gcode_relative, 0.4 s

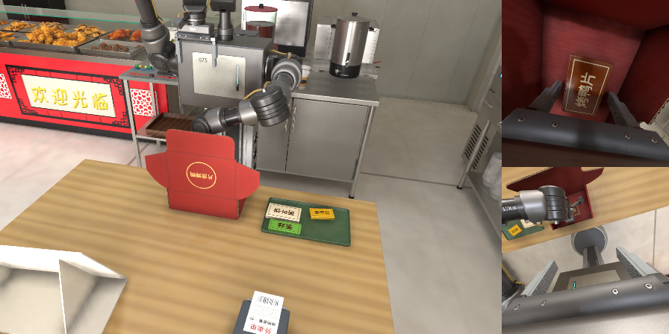R 317 -12 488, 0 0 -100, 0 -100 0, 110. L 425 59 37, 0 0 -100, -100 -5 0, 85. Base. Camera 1421 447 836, -82 -19 -54, -25 97 4

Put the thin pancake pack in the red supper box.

T2 G91 G1 X-1.6 Y43.7 Z71.2
